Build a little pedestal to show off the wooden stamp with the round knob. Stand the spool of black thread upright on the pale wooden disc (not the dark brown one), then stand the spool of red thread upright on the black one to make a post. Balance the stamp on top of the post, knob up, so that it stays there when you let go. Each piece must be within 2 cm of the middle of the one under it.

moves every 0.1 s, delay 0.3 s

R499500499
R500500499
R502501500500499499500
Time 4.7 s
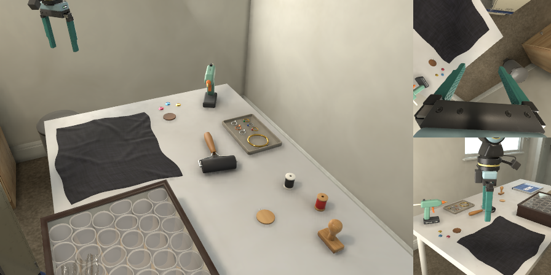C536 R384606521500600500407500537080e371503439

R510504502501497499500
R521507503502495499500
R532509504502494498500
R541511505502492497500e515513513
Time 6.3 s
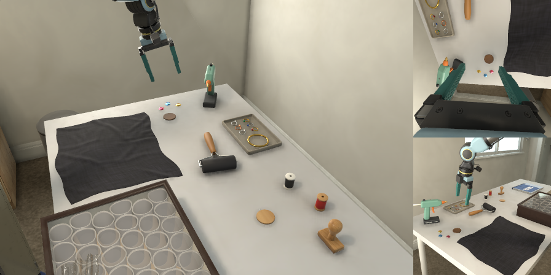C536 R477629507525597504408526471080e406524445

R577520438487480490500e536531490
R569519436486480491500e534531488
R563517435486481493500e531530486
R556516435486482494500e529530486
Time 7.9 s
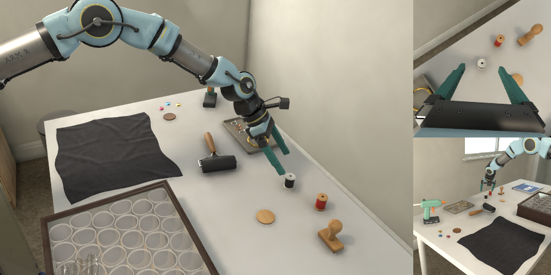C536 R554651428554582482468500405080e442553423

hold
hold
R496499499
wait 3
R500504499500500500474
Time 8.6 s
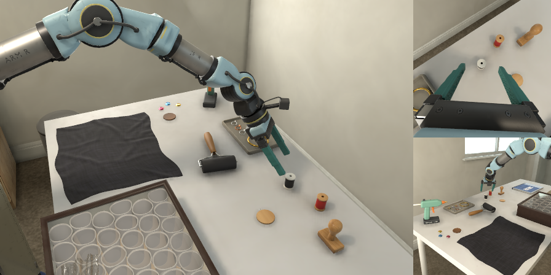C536 R553651428554582482468500405080e442552423

R502510498
R506519497
R510525497500500499500
R511527496
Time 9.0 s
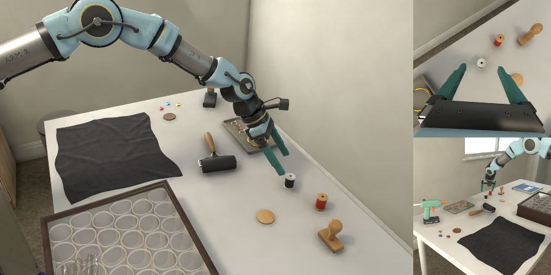C536 R554653428554582482468500405067e443555423

R511523495500500499460
R508517496500500500460
R505511498500500500460
R502505497500500499464
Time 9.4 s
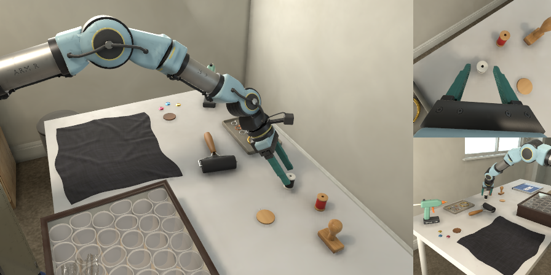C536 R559664427554582481468500405045e447567421

hold
hold
hold
hold
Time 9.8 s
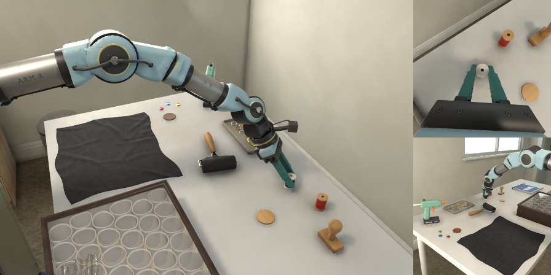C536 R561667426555582481468500405026e448571420

R497497498
R496491496
R492483491
R487480484
R479484474
R473491465500500501500
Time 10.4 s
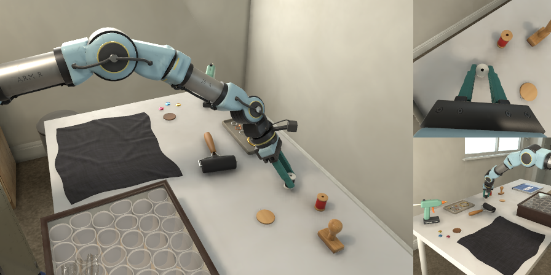C536 R560664425555582481468500405026e447566420

R470496460
R470499460
R473503466
R478506472
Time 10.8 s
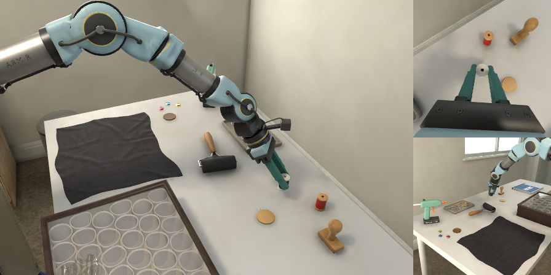C536 R551659413555582482468500405026e443550417

R486508482500500500500
R493509491
hold
hold
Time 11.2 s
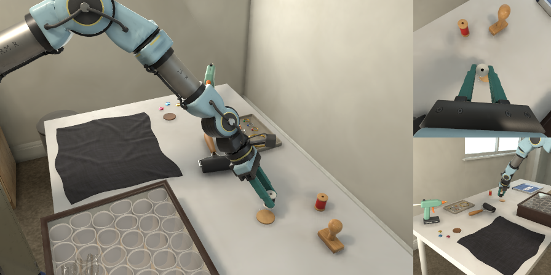C536 R541661399554582482468500405026e442545415

R499499500
hold
hold
hold
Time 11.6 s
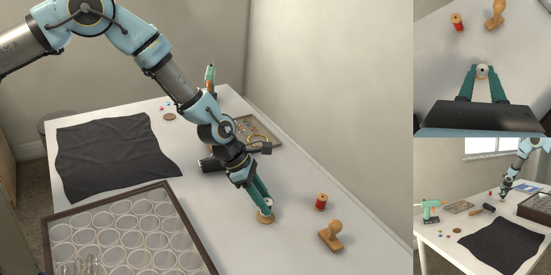C536 R540663398554582482468500405026e442545415

hold
R499500499
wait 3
R500503500
R500506500
R500507500
R499506500
R499505500
R499503500500500500527
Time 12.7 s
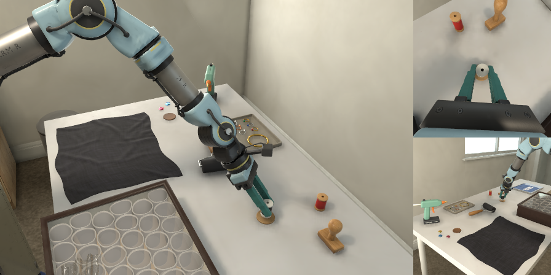C536 R541665398554582482468500405026e443547415

hold
hold
hold
hold
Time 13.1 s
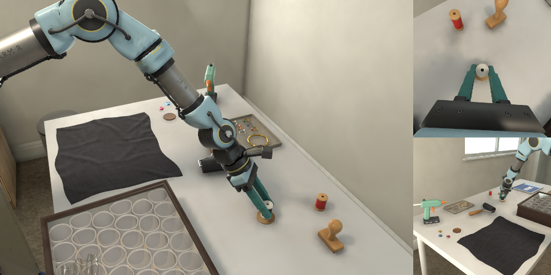C536 R541666399554582482468500405037e443549416

hold
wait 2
R498494499
R499487499
R501479500
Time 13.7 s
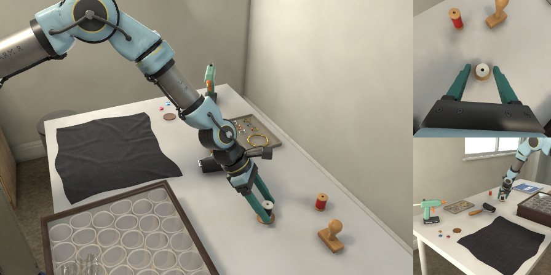C536 R541666398554582482468500405053e443549416

R503475501
R512478504500499497500e499499502
R523487508499498495500
R535495514498497494500
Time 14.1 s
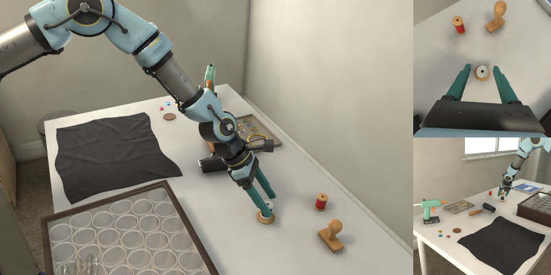C536 R541658399554582482468500405053e441543413

R544497515498497492500
R543499515498497492500
R537499513498497493500
R526499510499498494500
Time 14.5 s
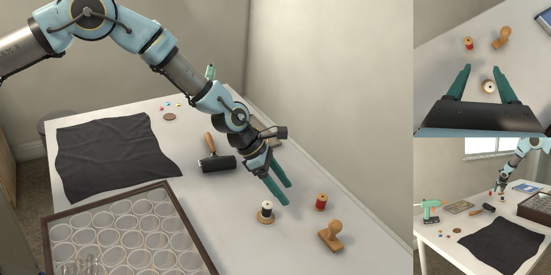C536 R556655404562577482472500404053e444551415

R515500506499499496500
R506499502
R501499500
hold
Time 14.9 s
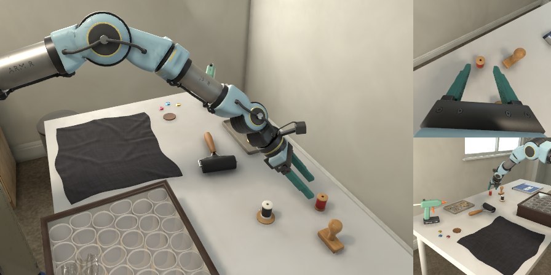C536 R569654408568571482475500403053e448562416

hold
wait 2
R501503499
R503507498
R507513496
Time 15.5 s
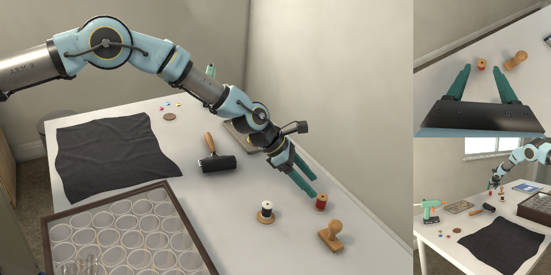C536 R569654409568571482475500403053e448562416

R511517496
R513520496
R513517496500500499460
R509513496500500499460
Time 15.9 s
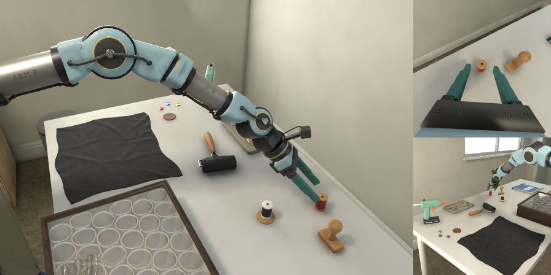C536 R573660408568571482475500403053e450570413

R505508497501500500460
R501503498501499500460
R499500499500499500467
hold
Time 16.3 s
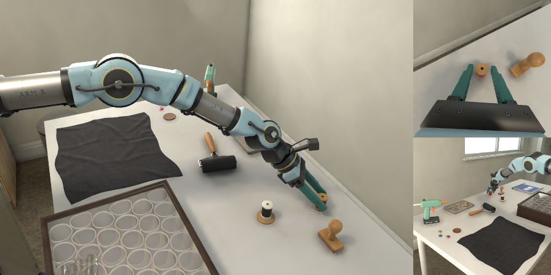C536 R578666406568571482474500403033e453581409

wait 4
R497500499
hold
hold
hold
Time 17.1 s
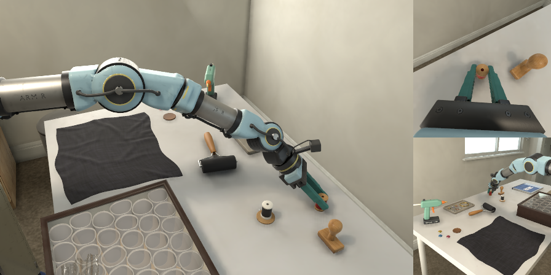C536 R579666406568571483475500403026e453582408

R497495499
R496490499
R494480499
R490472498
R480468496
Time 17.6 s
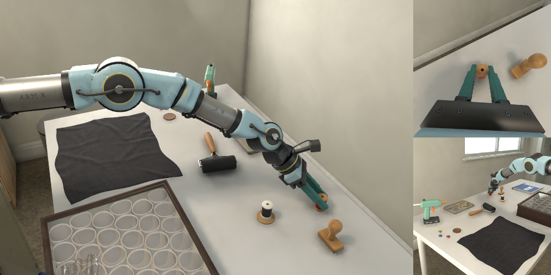C536 R578665406568571482475500403026e453579408

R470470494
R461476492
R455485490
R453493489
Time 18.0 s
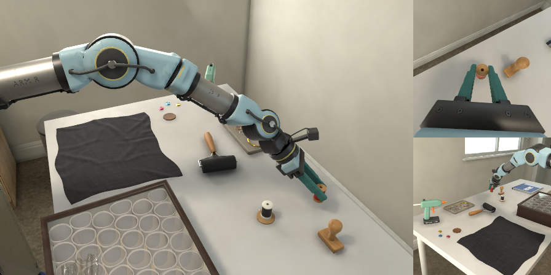C536 R572653405569571483476500403028e448560412

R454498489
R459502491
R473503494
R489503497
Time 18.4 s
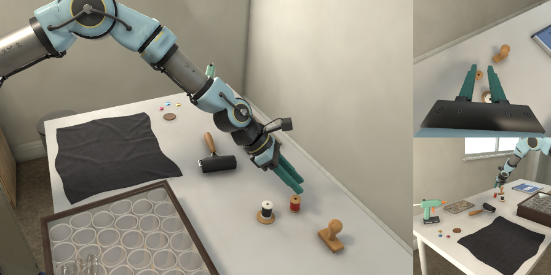C536 R553648401569571483476500403016e438544422

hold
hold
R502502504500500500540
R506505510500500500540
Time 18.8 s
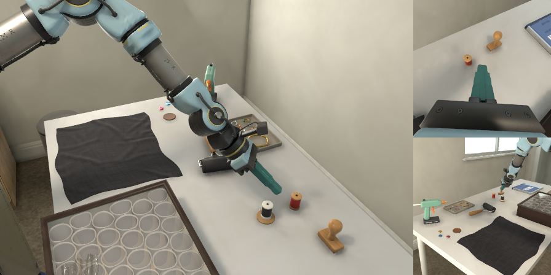C536 R544649399568571483475500403000e436542426

R512509517500499500540
R516512522500499499540
R514510519500500499536
R509507513
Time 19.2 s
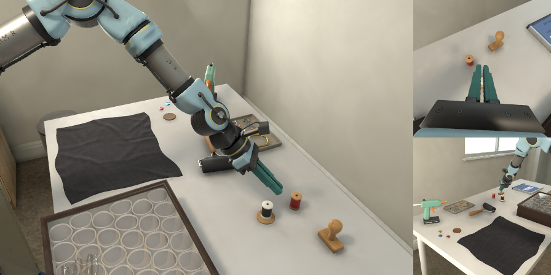C536 R547650402568571483476500403014e437546427

R504502505
hold
hold
hold
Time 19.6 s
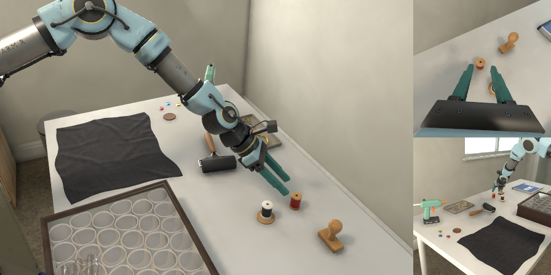C536 R552654409568571483476500403050e439552428

R501503499
R504507499
R507514497
R511518496
R513519495
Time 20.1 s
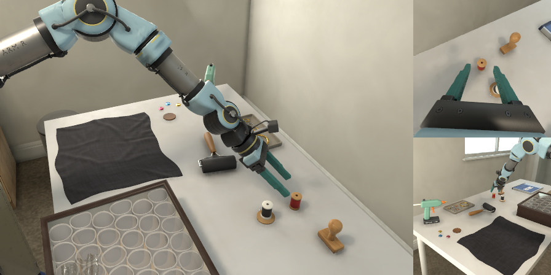C536 R553655409569571483476500403054e440553428

R513517496500500500460
R510513497500499500460
R506508498500499500460
R502503498500500499460
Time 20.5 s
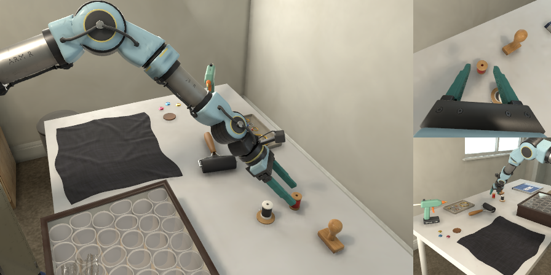C536 R559663408568571483476500403053e445562424

hold
hold
hold
R498496499
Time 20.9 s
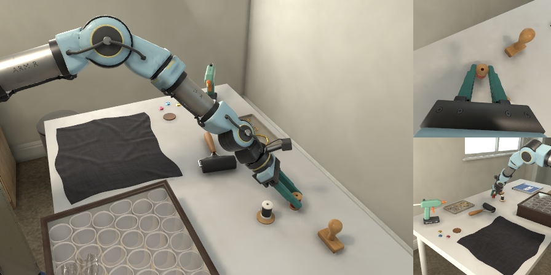C536 R562666407569571483476500403027e446565423

R498491499
R497481499
R493473497
R486468495
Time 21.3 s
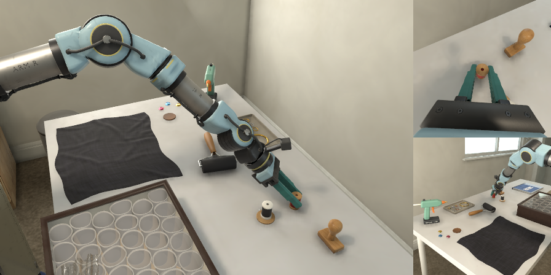C536 R561664407569570483476500403026e445564423

R479468491
R472475487
R467486485
R468496486
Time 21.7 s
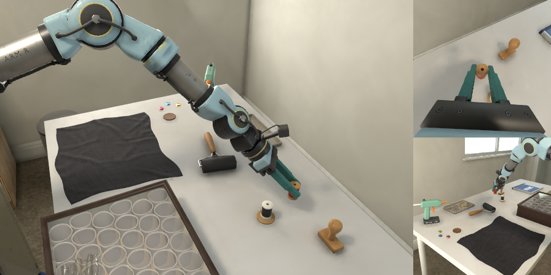C536 R556652405569570483476500403026e441550423

R472502487
R481507491
R491507495
R496505498
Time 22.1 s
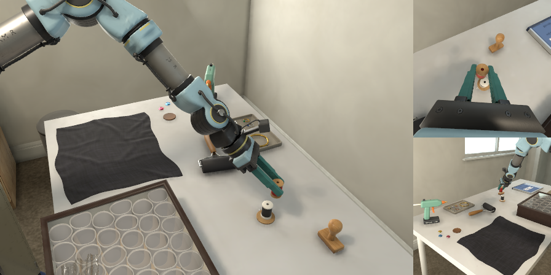C536 R543649400569570483476500403026e435543428

hold
hold
hold
hold
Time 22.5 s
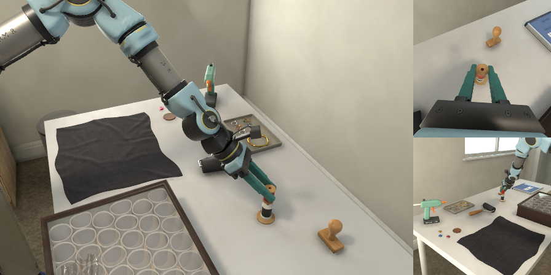C536 R541651398569571483476500403026e434544430

hold
R500500499
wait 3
R498502500
R498505500
R499507500
R499506499
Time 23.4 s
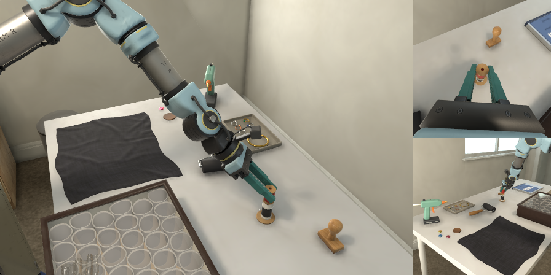C536 R541651398569571483476500403026e435544429

R498504499
R498503500500500500527
hold
hold
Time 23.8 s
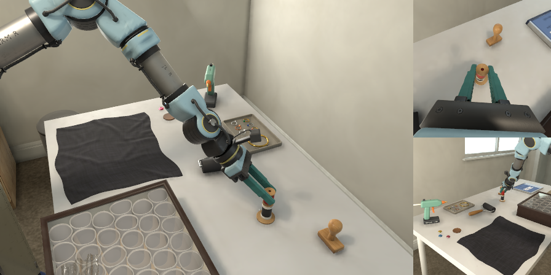C536 R541654398569571483476500403026e435546430

hold
hold
hold
hold
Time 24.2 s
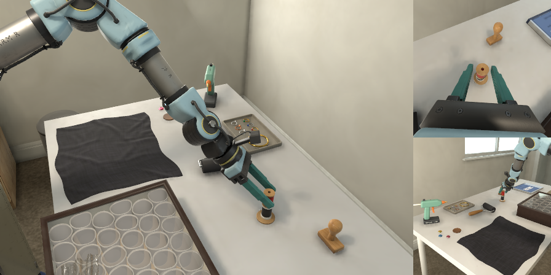C536 R541654399569571483476500403051e435547431

hold
R499494499
R500487499
R501480498
R505476495
R514483490501501501500
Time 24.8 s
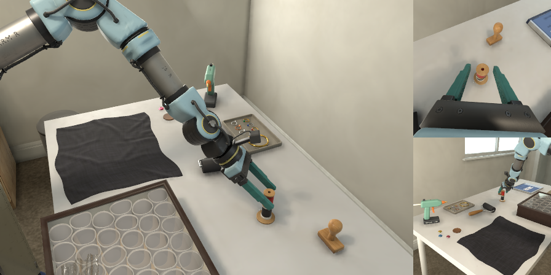C536 R541652399569571483476500403053e435544430

R524494484501501503500
R534502478501502504500
R540504474501502504500e529522445
R539505474502502503500e527530450
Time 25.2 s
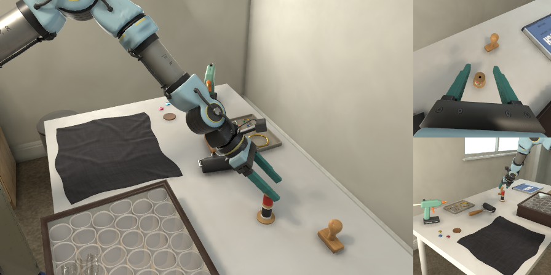C536 R546645396568572483475500403053e438539418

R533504478502502502500e522532458
R524503483501501502500e515529472
R514502489e510522485
R505501496
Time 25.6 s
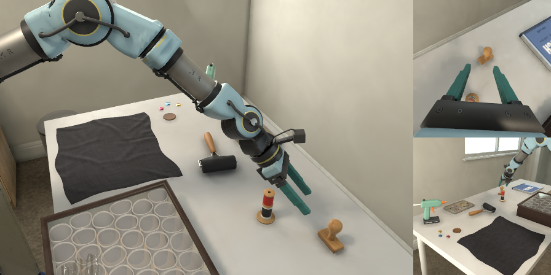C536 R563647385563576482472500404053e448549396

hold
hold
hold
R498500500
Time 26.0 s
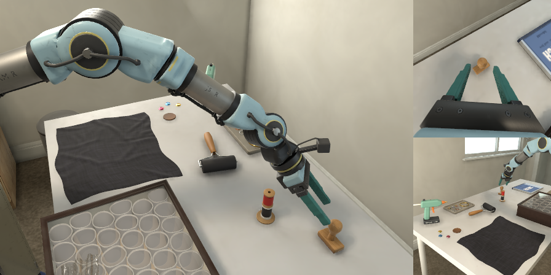C536 R569647381562577482472500404053e450553391

hold
R500501499
R502505498
R504511497
R508516496
R511519495
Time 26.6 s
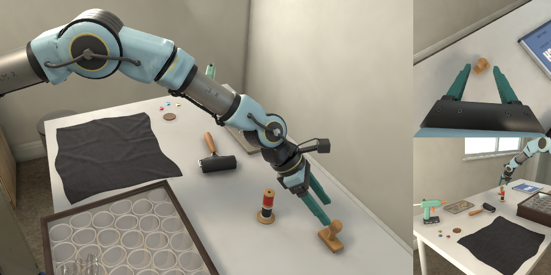C536 R569648381562577482472500404053e451555391

R513520495
R511517496500500500460
R507511496500500500460
R503506498500500499460
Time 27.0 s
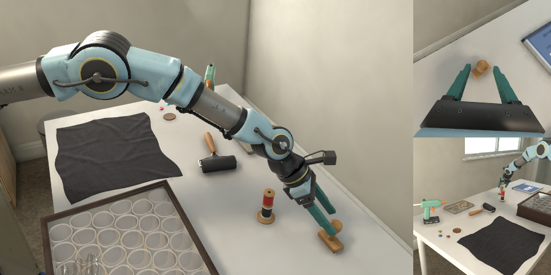C536 R574656379561577482472500404053e454566388

R500502499500500499461
hold
hold
hold
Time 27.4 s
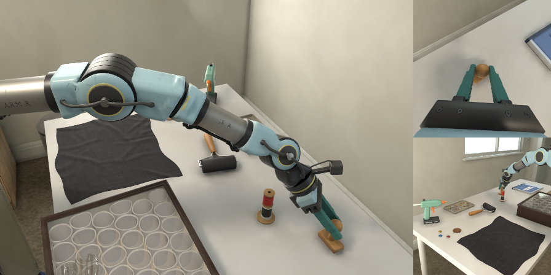C536 R577660378562577481471500404030e455572387

hold
R498496500
R497490500
R495480501
R493471503
R489462505
R484458507
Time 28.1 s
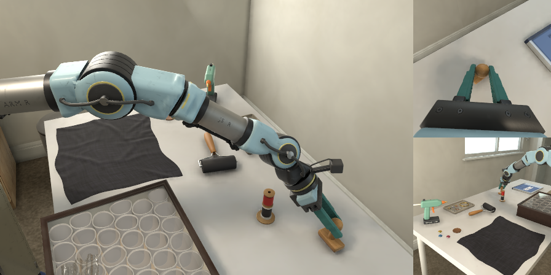C536 R576657378562577482471500404030e454568387

R478459511
R472464514
R465475517
R460484520
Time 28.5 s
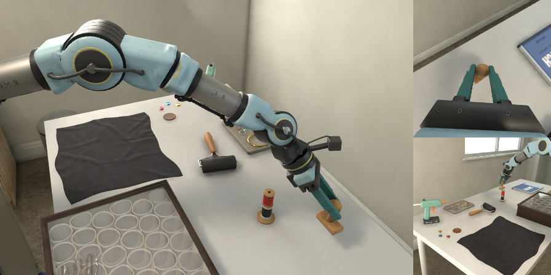C536 R571641381562576482472500404030e449550390

R457493522
R458498522
R463502519
R470504514
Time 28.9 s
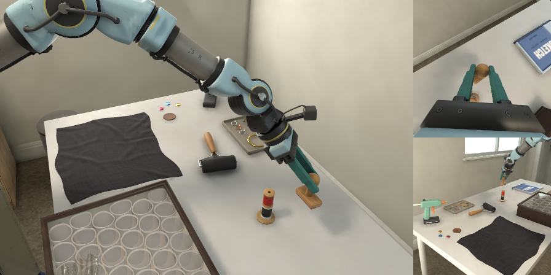C536 R556631390562576482472500404030e439532400

R480507509
R489507505
hold
hold
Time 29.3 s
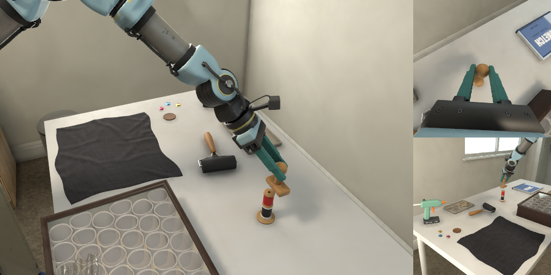C536 R542632397562577482472500404030e432526411

hold
R499503499
R499506499
R499507499
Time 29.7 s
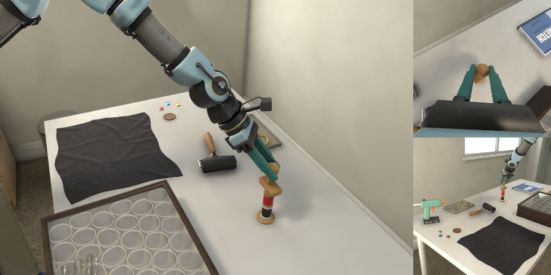C536 R541634398561577482472500404030e431527413

R499506499
R498504499
R498502500500500500524
hold
